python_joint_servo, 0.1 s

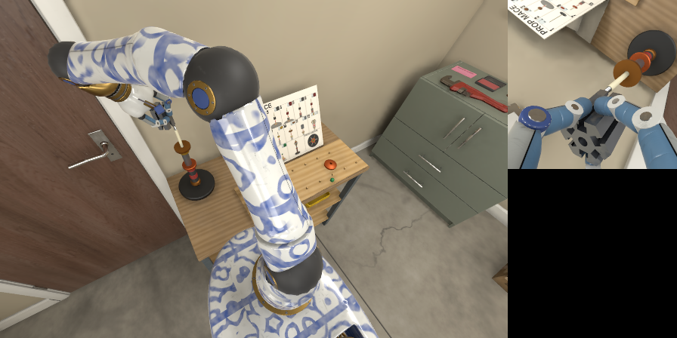R joints -3 29 34 80 -48 83 -46, 574 100 431, 25 -47 -85, 8 88 -46, 36, tips 0 -9 146, 9 6 147, -50 30 149. Torso joints 592. Base. Head -29 54. Camera 5 117 866, 51 -28 -81, -48 -88 0
arm.servo_j([-0.051, 0.505, 0.587, 1.401, -0.832, 1.442, -0.795])
arm.gripper.move(0.036)
arm.move_thumb(0.000, -0.009, 0.146)
arm.move_index(0.009, 0.006, 0.147)
arm.move_middle(-0.050, 0.030, 0.149)
torso.move(0.592)
base.move(0.000, 0.000, 0.000)
head.move(-0.499, 0.948)

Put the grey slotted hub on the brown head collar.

arm.servo_j([-0.021, 0.499, 0.585, 1.400, -0.842, 1.403, -0.848])
arm.gripper.move(0.021)
arm.move_thumb(0.000, -0.006, 0.145)
arm.move_index(0.003, 0.008, 0.145)
arm.move_middle(-0.036, 0.021, 0.149)
head.move(-0.498, 0.946)
